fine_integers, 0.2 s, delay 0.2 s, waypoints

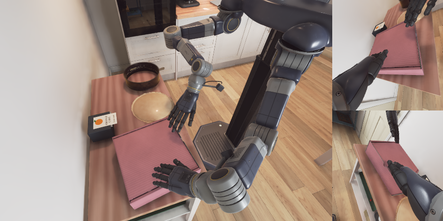R 431 147 106, 0 0 -100, 80 61 0, 29, tips 56 104 74, 27 144 97, 4 152 104, -18 145 97, -40 123 86. L 557 425 118, -2 2 -100, -63 77 3, 29, tips 56 -104 74, 26 -142 99, 4 -153 102, -18 -145 97, -40 -123 85. Base. Camera 641 588 694, -16 -66 -74, -96 28 -4
43051,14683,10569,13935,28154,42,2906,5551,10367,7436,2693,14376,9682,423,15168,10382,-1772,14484,9688,-3983,12280,8550,55675,42482,11840,10507,-29456,-439,2879,5586,-10382,7442,2635,-14178,9925,404,-15344,10188,-1783,-14509,9731,-3972,-12286,8515,0,0,0

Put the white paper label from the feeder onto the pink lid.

45111,5871,14535,13947,28159,-3,2993,5582,10413,7462,2692,14343,9728,422,15281,10265,-1784,14528,9753,-3986,12277,8553,55697,42497,11792,10507,-29452,-444,2932,5608,-10373,7426,2702,-14373,9604,409,-15382,10167,-1752,-14447,9793,-3970,-12244,8554,2,14,1
